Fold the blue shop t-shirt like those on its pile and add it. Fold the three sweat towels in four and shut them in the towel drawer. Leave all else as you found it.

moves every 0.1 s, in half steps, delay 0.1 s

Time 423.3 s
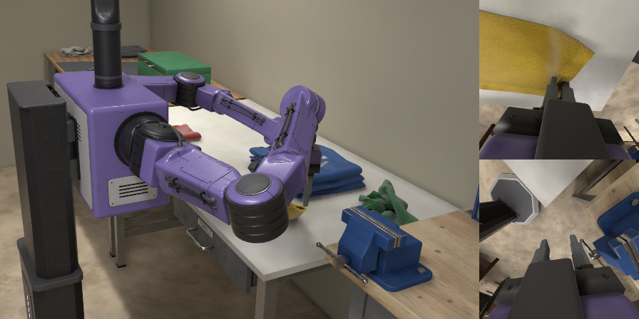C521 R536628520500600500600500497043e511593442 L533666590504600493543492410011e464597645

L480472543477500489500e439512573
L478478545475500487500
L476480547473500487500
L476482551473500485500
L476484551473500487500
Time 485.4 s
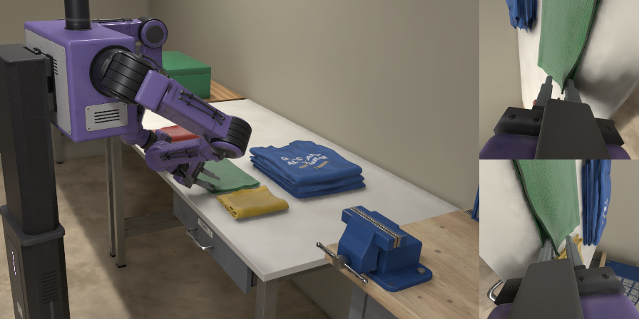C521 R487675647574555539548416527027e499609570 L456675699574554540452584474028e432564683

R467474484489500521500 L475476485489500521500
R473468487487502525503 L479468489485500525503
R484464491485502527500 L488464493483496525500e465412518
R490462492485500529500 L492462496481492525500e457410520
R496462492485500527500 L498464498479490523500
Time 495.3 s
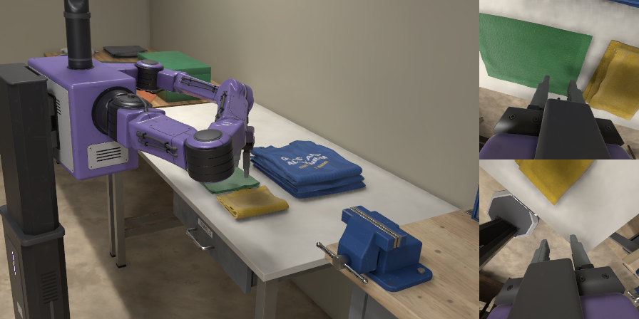C521 R504641583507600504599493488043e490594498 L500663659492599515547517413038e430600688

L502506496
L504512492500500500504
R500500500 L507520484
L511528479500502500504
L511532479
L511536481
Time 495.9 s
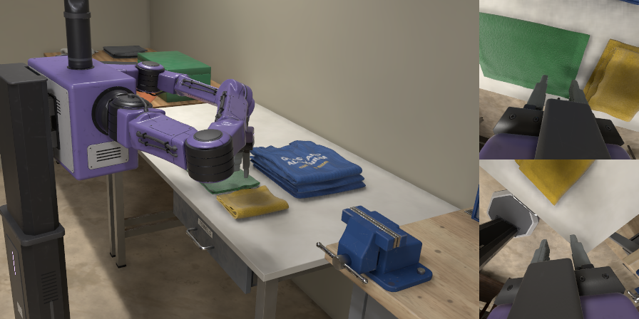C521 R504641583507600504599493488043e490594498 L501666656492599515547517413045e431602685

L507538484e507526480
L505538488
L504540490
L504540494500500498503
L502536496
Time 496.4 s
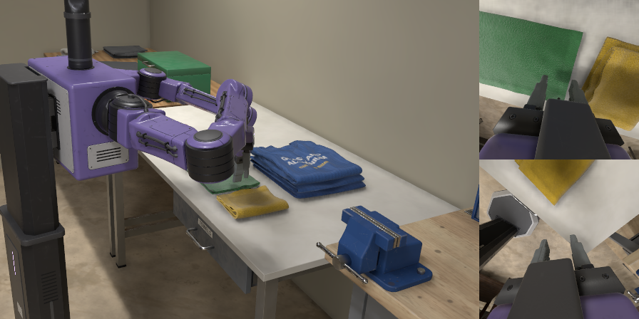C521 R504641583507600504599493488043e490594498 L503674653492599515546517413045e433607681

L502530498
L500518500500500500500
hold
L500502500
hold
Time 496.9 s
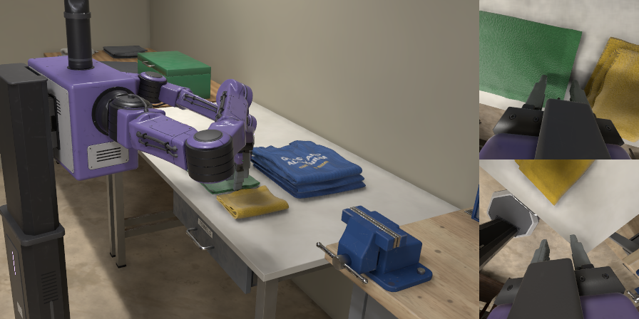C521 R504641583507600504599493488043e490594498 L503679653492599515546516413048e433608680

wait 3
L500502500
L498510500
L498516502
L498516502
L500514502
L500510502
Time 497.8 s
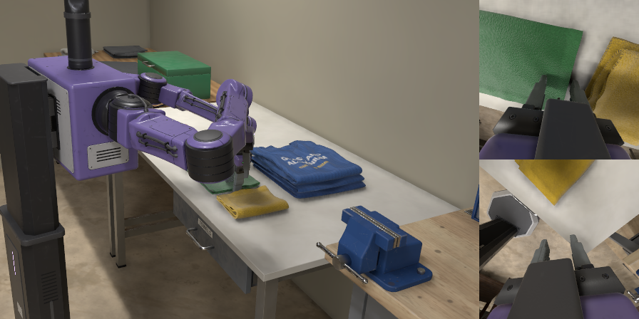C521 R504641583507600504599493488043e490594498 L503681653492599515546516413048e433609680

L500510502
L498510502
hold
hold
L498508502
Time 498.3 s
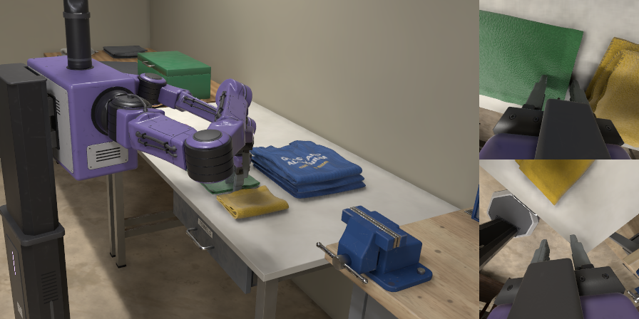C521 R504641583507600504599493488043e490594498 L503682653493599514546516413047e433609680

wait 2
L500506502
L498506502502500502495
hold
L498506504502500500495
L496506506
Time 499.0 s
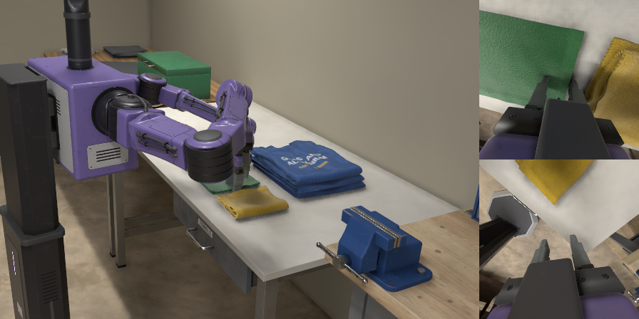C521 R504641583507600504599493488043e490594498 L503682653493599514546516413038e433609680

L496506508500500500495
L494506510
L496506508500500502495
L494506510
L496506506500500500495
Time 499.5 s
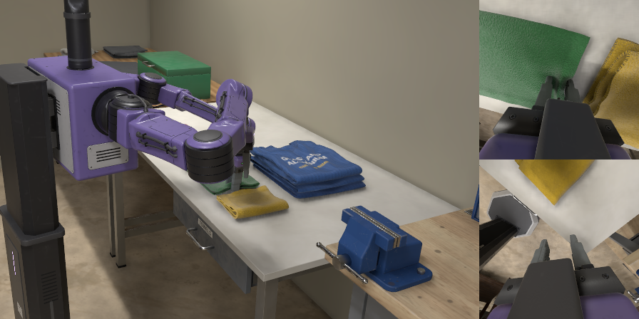C521 R504641583507600504599493488043e490594498 L502682654492599514546516413028e432609681

L496504508
L496506506500500500495
L496506508
L496506506500500500495
L496506508
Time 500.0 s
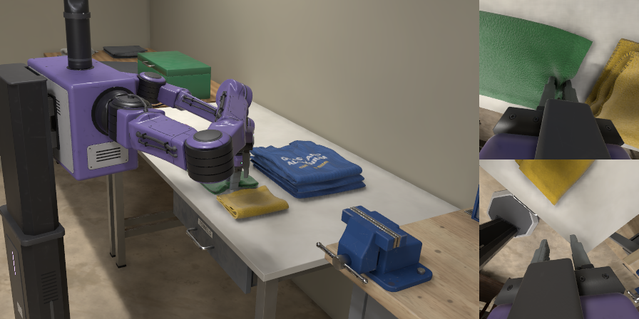C521 R504641583507600504599493488043e490594498 L502682655492599515546516413016e432609682

L496508506500500500493
L496508508
L496508506500500500493
L496506508
L496508508498498500494
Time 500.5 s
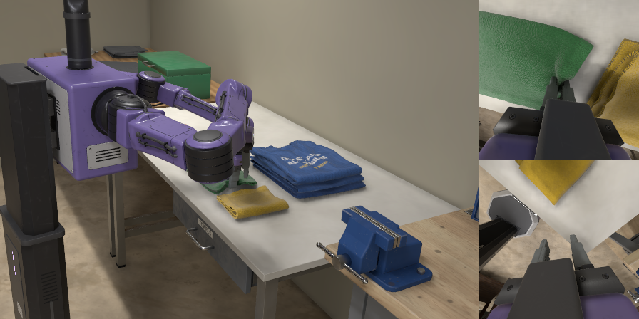C521 R504641583507600504599493488043e490594498 L501682656493599515546517413012e431609683

L496508508498498502494
L496508508500498502494
L496506506500500502500
hold
L498508504500500500500
hold
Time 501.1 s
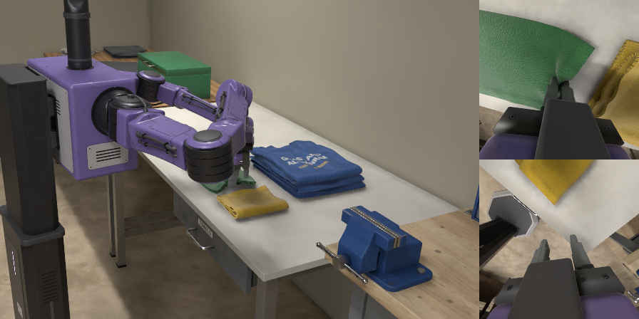C521 R504641583507600504599493488043e490594498 L501681657492599514546516413011e431608684

hold
L498492504496500498500
L498482508492500496500
L497466514488498495500
L495456516484498493500
L491448518482498491500e469484554
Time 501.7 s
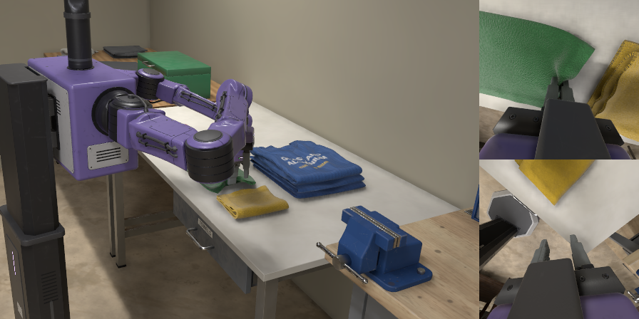C521 R504641583507600504599493488043e490594498 L500678658495599510547511413009e428606689

L487446521479500489500e459490560
L483450527479500489500
L482452533477500489500
L480456537477500489500
L480460539477500489500
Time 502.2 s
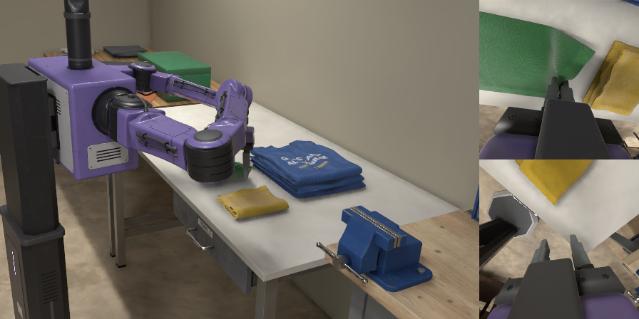C521 R504641583507600504599493488043e490594498 L497668663502600496548495412009e419604702

L478468541477500487500
L478474543475500487500e436516549
L476478545475500487500e434522545
L474480547473500487500
L474482549473500485500
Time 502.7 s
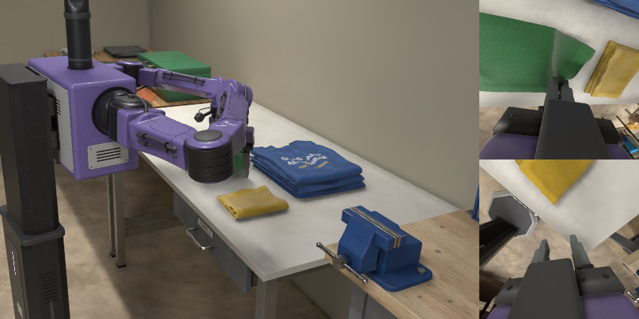C521 R504641583507600504599493488043e490594498 L493661672511597479546476415009e406606712

L474484549473500485500
L472488549473500485500
L474492547473500487500
L474500547473500487500e439530517
L474506547473500487500
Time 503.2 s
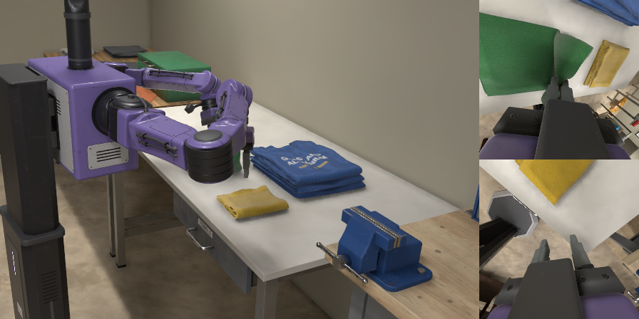C521 R504641583507600504599493488043e490594498 L487658682521590461543456421008e392610718

L474514547473500485500
L474520547475500485500
L476524545475500485500
L476526543475500487500
L478530543475500487500
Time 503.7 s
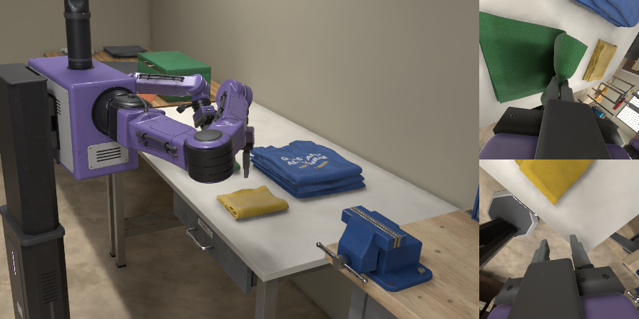C521 R504641583507600504599493488043e490594498 L482662692530579446537438431008e381616719

L478530541477498489500
L480534539477498489500
L480536537479500489500e482532491
L480540535479500489500
L482542533481500489500
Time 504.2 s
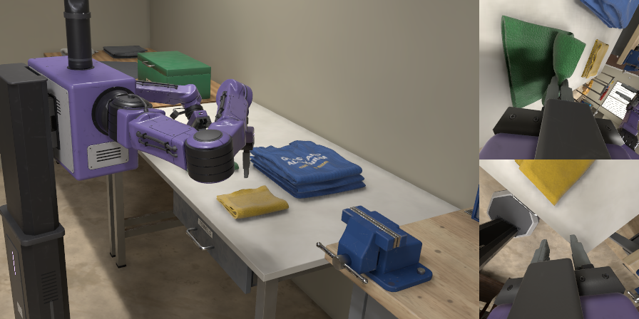C521 R504641583507600504599493488043e490594498 L478668700536566434532425442008e376621718

L485538527484500491500
L489530521488500493500
hold
L496508504
hold
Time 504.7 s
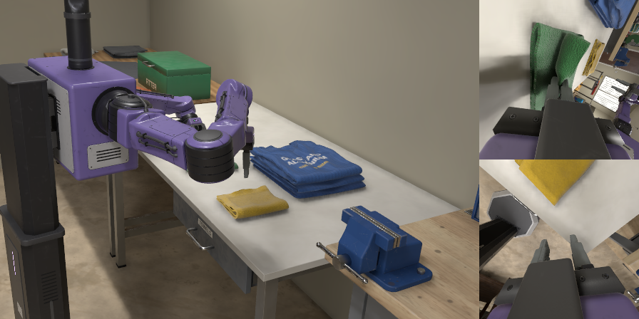C521 R504641583507600504599493488043e490594498 L475675705539558428527418449008e376625717

hold
hold
hold
L498500502496500498505
L496500506492500496524
L496494508
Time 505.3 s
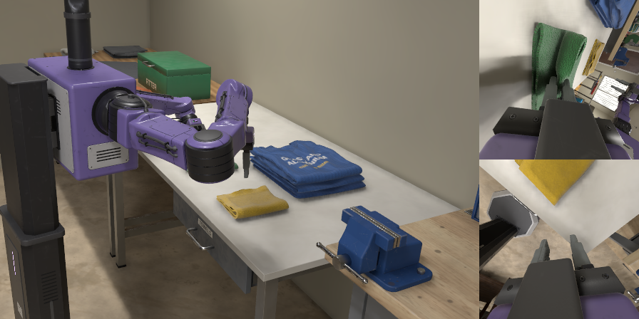C521 R504641583507600504599493488043e490594498 L475675705540556427527417451032e376625716

L496488510
L489486521502500502500
L482490533504500504500
L478494541506500504500
L476496543508500504500e492492504
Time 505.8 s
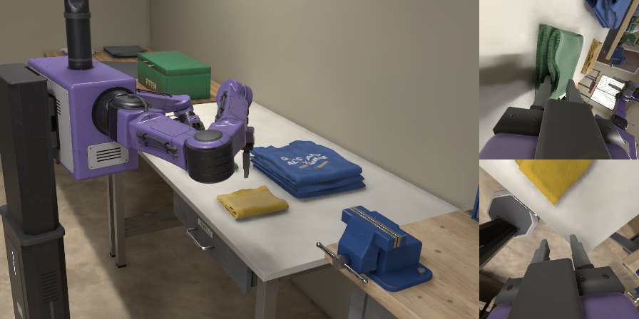C521 R504641583507600504599493488043e490594498 L472673710539556427527417451032e375623717

L476492545512500505500
L476488545514500507500
L480482539516500509500
L483480531516502509500
L487476521520502505500
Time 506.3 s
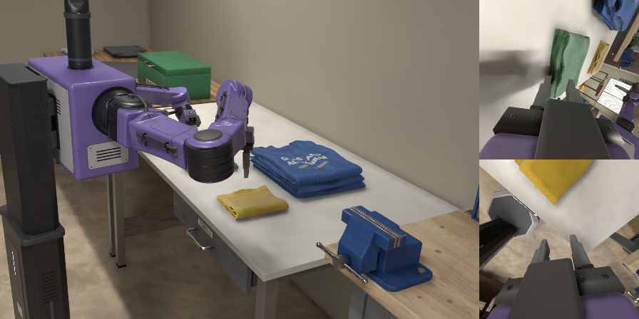C521 R504641583507600504599493488043e490594498 L468671718536565433531424443032e373620719

L491476514522504503503
L492472508526504501500
L492470508526504501500
L492468506528504501500
L490466504528504501500
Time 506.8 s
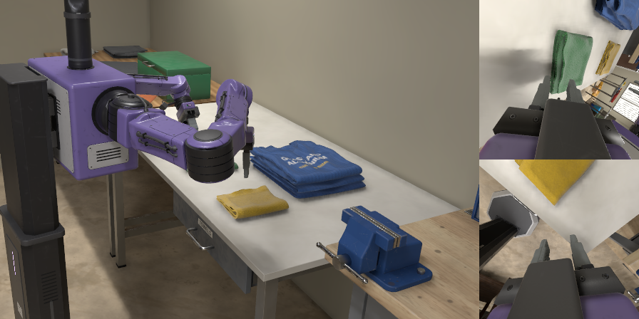C521 R504641583507600504599493488043e490594498 L466665721534577445531436429035e369614721

L488462503528504501500e480480507
L488460503526506501500
L486458503526506503500
L488454503526506501503
L486452501528504501500
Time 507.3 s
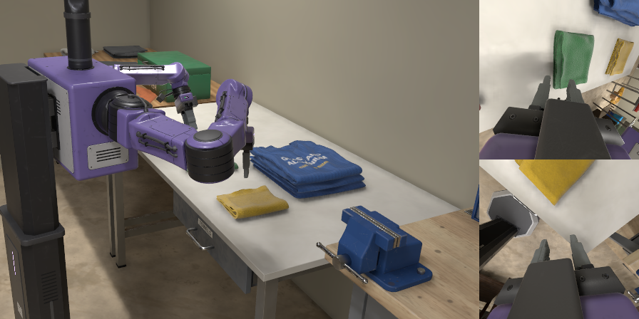C521 R504641583507600504599493488043e490594498 L464658721531585458529450418035e366611722

L486450499526504501500
L486458499522504501500
L490468498516504501500
L494480500510502502500
hold
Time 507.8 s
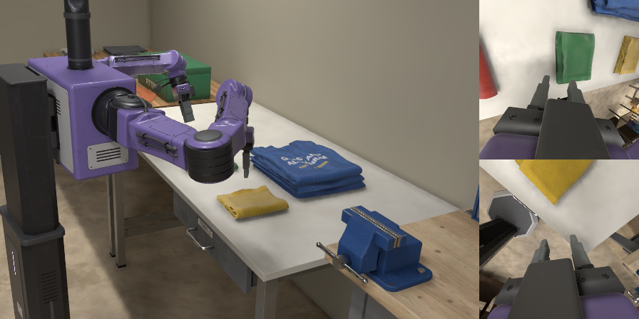C521 R504641583507600504599493488043e490594498 L461649721530591473526465410038e362605723

hold
hold
hold
B496500497
B484500488
B467501477
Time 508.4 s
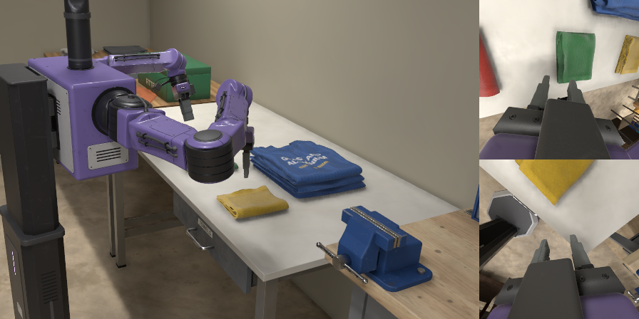C521 R504641582507600504599493488043e487594495 L461648721529592473526465410038e362605722

R494496492502500498500 L496494492 B454501468
B448501465
B450501466
B459501471
B476500482
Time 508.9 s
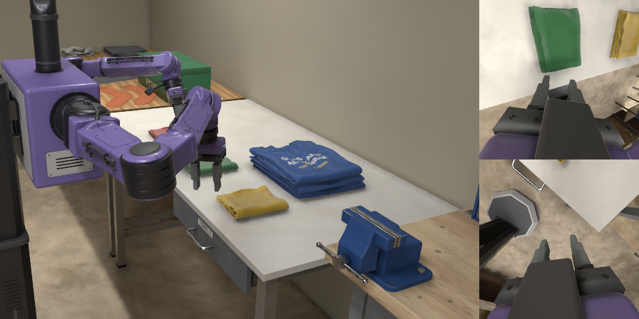C521 R481640555509600504597492476043e454594471 L455647698526592470515466407038e358605711

L504506508
R508504506
hold
hold
L496496496
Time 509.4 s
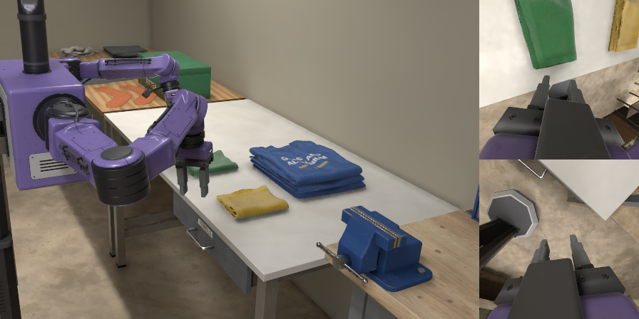C521 R479641552508600503596493475043e452594470 L455649696525592469514465407038e357605710

hold
hold
hold
hold
hold
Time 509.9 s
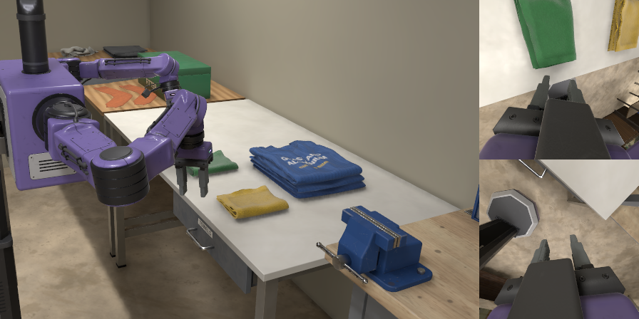C521 R479641552508600503596493475043e451594469 L455648695525592469514465407038e357605710

R498522506500496498500
R499546514500490498500
R497576524502484496500
R495590528502480496500
R492596532502478496500
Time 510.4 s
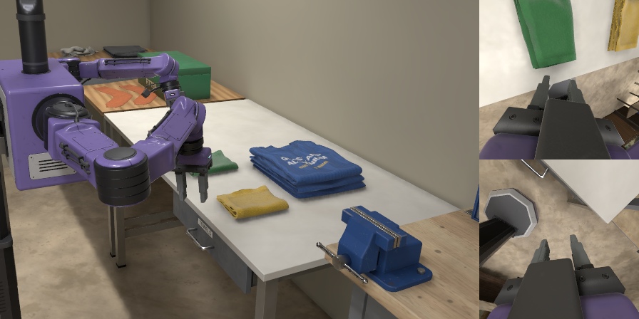C521 R478649554509599504598492480043e453595471 L455648695525592469514465407038e357605710

R490596535502476494500
R488590537502476492500
R486584539503476488500
R484576539505476482500
R480570541507474476500
